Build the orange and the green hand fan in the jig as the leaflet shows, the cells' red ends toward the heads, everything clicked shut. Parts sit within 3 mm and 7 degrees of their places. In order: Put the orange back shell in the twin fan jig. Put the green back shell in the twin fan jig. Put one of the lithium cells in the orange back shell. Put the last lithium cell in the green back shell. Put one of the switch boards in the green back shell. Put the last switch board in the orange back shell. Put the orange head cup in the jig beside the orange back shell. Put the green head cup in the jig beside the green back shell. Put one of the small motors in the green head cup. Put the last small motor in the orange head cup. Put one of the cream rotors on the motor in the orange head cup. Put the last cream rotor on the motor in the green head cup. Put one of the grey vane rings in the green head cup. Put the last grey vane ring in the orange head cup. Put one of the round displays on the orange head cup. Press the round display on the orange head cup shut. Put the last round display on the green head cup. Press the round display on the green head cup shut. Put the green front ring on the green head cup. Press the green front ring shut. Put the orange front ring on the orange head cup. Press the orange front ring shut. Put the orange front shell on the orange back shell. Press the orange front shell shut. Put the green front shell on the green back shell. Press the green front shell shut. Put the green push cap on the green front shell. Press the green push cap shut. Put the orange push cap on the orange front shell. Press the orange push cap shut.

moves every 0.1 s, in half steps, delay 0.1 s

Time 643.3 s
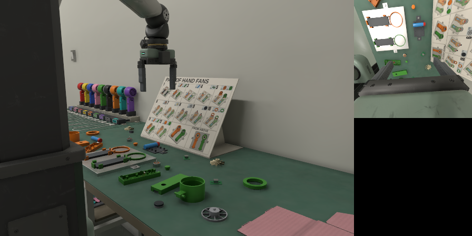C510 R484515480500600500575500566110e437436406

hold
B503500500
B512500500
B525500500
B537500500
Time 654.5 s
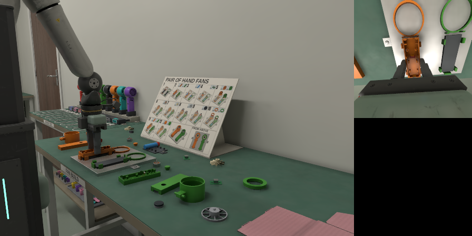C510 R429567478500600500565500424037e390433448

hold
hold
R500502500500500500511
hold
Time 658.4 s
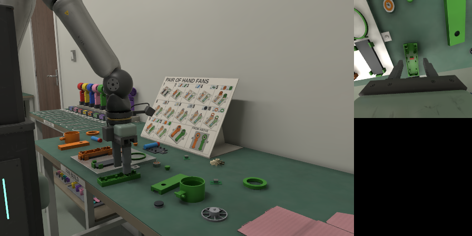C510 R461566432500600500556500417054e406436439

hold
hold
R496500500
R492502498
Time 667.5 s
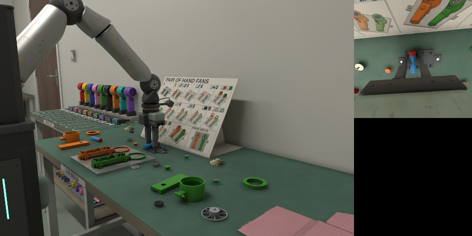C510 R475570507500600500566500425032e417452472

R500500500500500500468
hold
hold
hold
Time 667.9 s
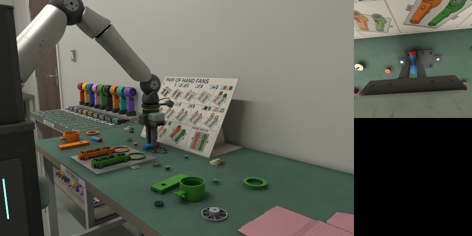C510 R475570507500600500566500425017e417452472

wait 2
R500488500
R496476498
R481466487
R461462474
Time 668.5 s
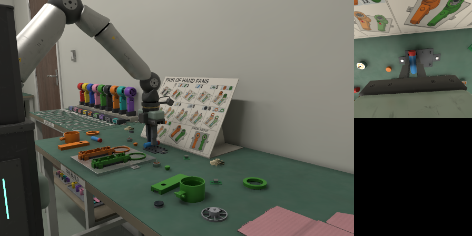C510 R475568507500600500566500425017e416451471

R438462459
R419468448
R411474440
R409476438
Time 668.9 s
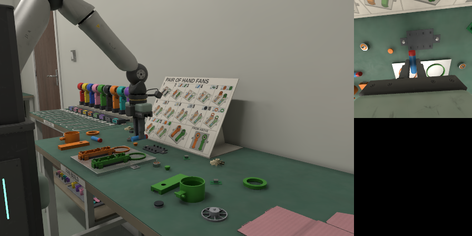C510 R462560499500600501566500425017e405441462

R407478439
R407482439
R411490442
R419496448
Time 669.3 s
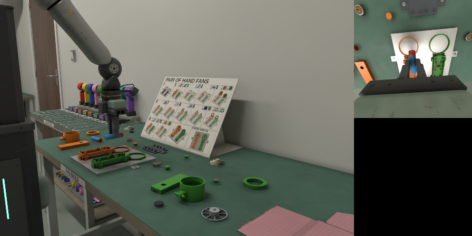C510 R441556485501600501566500425017e390432447

R438510459498502502500
R461522474
R481524489
R494518496
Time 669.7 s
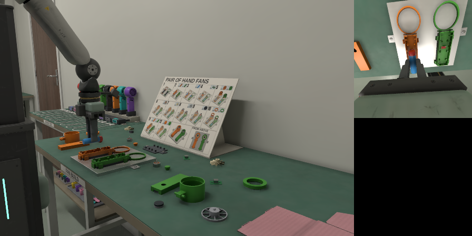C510 R428557476500600500565500424017e382430439

R500512500
R500506500
hold
R500502500
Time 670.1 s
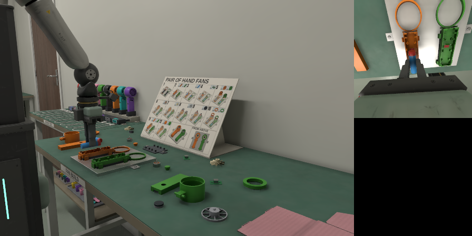C510 R427560476500600500565500424017e384430441

hold
R500500500
hold
hold
R500506500
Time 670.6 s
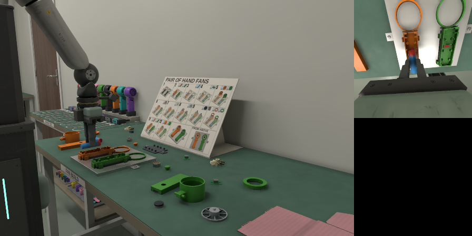C510 R427561476500600500565500424017e384430441

R500512500
R500514500
R500514500
R500512500
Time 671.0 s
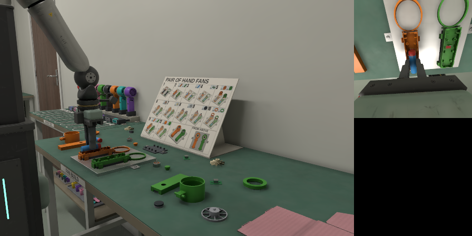C510 R427563476500600500565500424017e385431443

R500510500
R500508500
R500510500
R500512500
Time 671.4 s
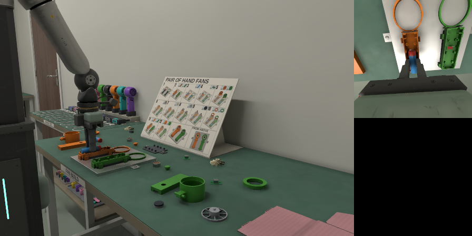C510 R427565476500600500565500424017e387431445

R500512500
R500510500
hold
hold
R498504500
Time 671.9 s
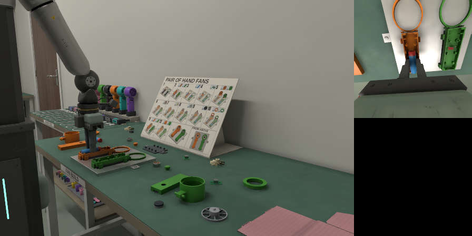C510 R427566476500600500565500424017e387432446

R498502500500500500510
R498500500500500500508
hold
hold
R500498500
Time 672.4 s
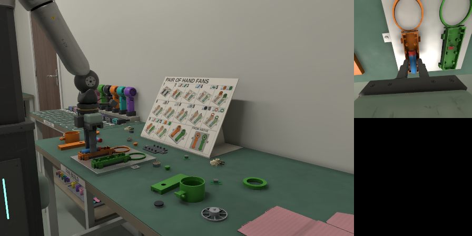C510 R427566476500600500565500424025e387432445

R500490500
R502480500
R502482500
R502488500
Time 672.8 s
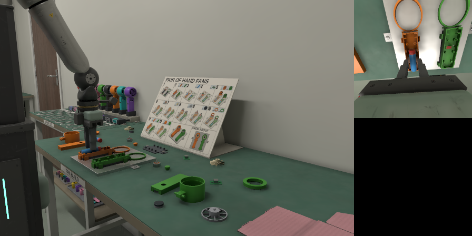C510 R427563476500600500565500424025e386431443

hold
hold
R500500500500500500476
hold
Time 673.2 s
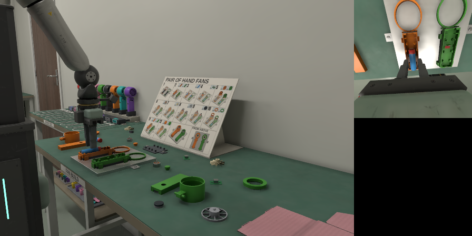C510 R427562476500600500565500424025e385431442

hold
hold
hold
R500506500
R500510500
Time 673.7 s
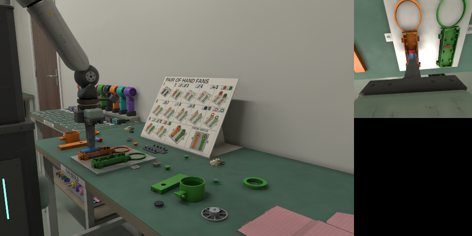C510 R427562476500600500565500424000e385431442

R500512500
R500512500
R498516500
R498518500
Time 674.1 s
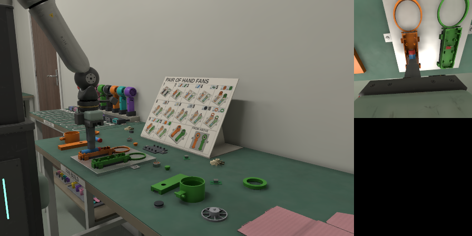C510 R427564476500600500565500424000e386431444

hold
R500516498
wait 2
R500508498
R500498498
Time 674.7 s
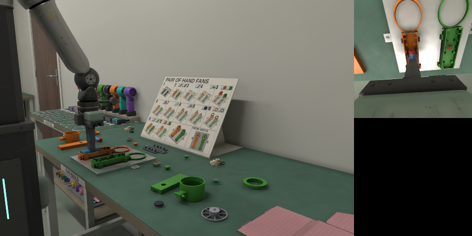C510 R427564476500600500565500424000e386431444

R498486500
R498474506500502500500
R493472528500514500500
R489474557500532500532
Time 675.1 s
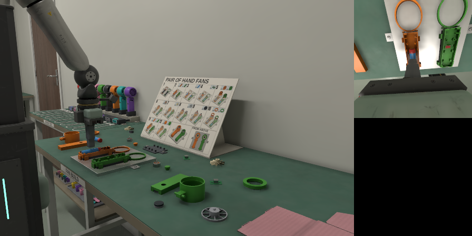C510 R427561476500600500565500424000e384431441

R482482581500550500500
R477492595500566500500
R475500601500572500500
R477504603500572500500e511516562
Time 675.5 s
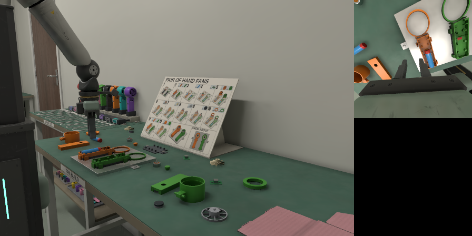C510 R423557493500600500534500406032e384431447

R477508603500574500500
R477510601502574500500
R475512601502572500500
R477514597502572500500
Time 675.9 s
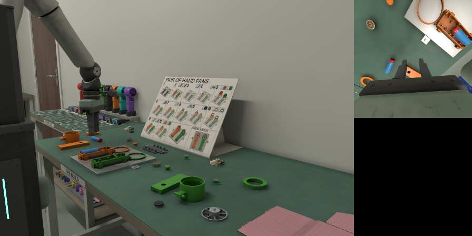C510 R418558515500600500479500402032e385436461

R480518585502566500500
R483522569500554500500
R490524543500532500500
R495522520502512500500
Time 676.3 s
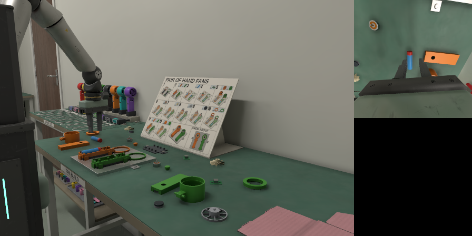C510 R414562534500600499436499423032e382442476

R500512506
hold
hold
hold
R500506500
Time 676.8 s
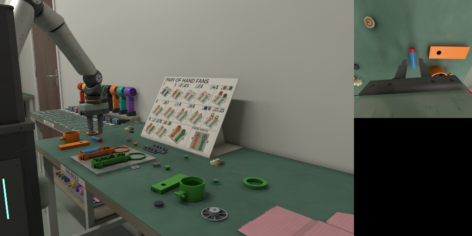C510 R413565537500600500432500427032e382444479

R500514500
R502518500
R502518500500498500500
R500518500
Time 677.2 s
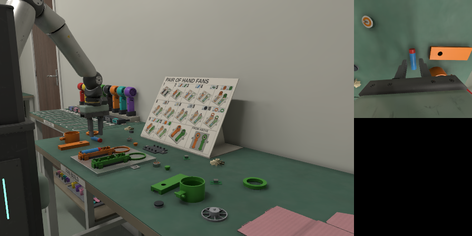C510 R413568537500600500432500427032e382445481

R498516500
R498510500
R500506500
hold
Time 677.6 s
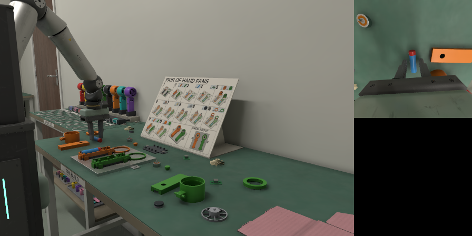C510 R413571537500600500432500426032e383446483

hold
R500500500500500500468
hold
hold
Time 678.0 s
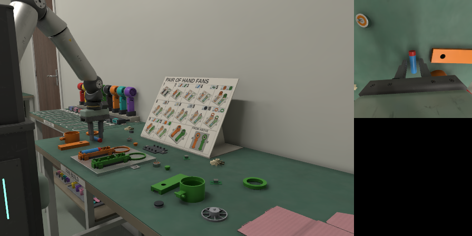C510 R413571537500600500432500426030e383447483

hold
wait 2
R500488500
R500472496
R507460480500494500500
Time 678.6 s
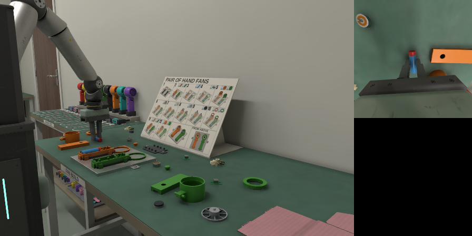C510 R413570537500600500432500426017e383446482

R518454459500486500500
R529458429500470500500
R535466406498454500500
R541474396498444500500
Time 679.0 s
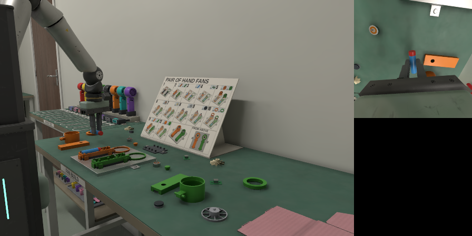C510 R417561528500600501442500419017e383440472

R543480392500440500500
R543482390500438500500
R543482392498438500500
R543484392498440498500
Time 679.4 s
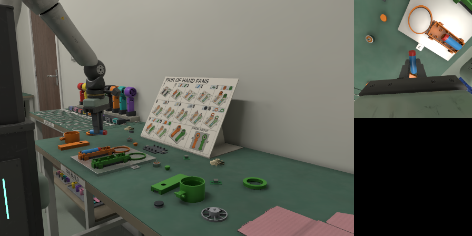C510 R426556504500600501483501401017e385433454

R543488390498440500500
R545490390498438500500
R545494392500438500500
R541498396500442500500
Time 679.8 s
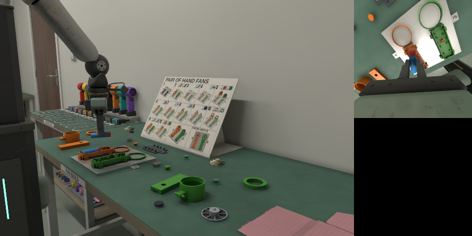C510 R435553480500600500529500404017e384431441

R537508404498446498500
R530520426498462498500
R520530451498480500500
R511528475498492500500
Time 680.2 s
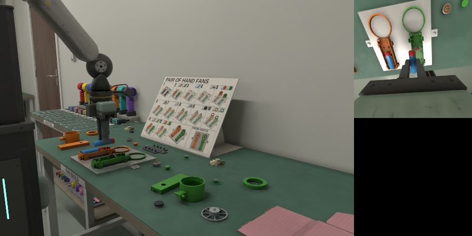C510 R443555459500600501562500422017e385430437

R504522492
R500514500
R500508502
hold
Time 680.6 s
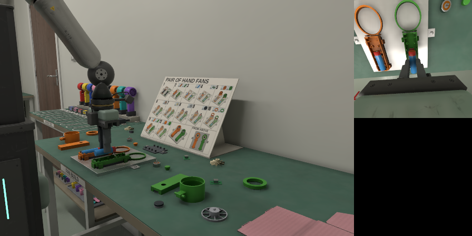C510 R444560456500600500565500424017e389431440

hold
hold
R498506500
R498512500500498500500
R500514500
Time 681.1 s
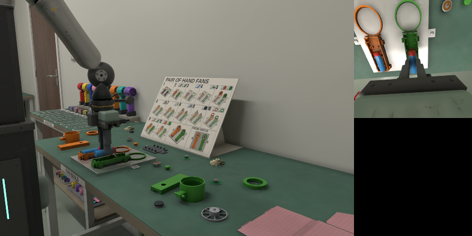C510 R444561456500600500565500424017e390431441

R500514500
R500512500
R500508500
R500508500
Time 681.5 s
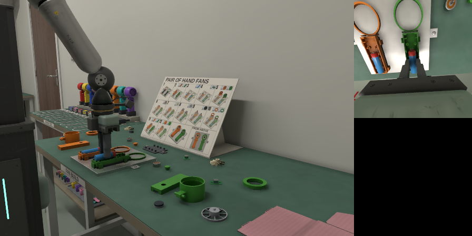C510 R444564456500600500566500425017e392432443

R500510500
R500510500
R500512500e512502499
hold
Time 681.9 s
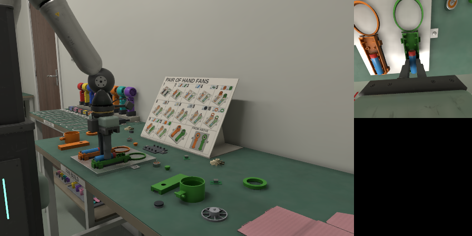C510 R444565456500600500566500425017e393432444

hold
hold
R498502500
R498502500500500500510
R498500500500500500508
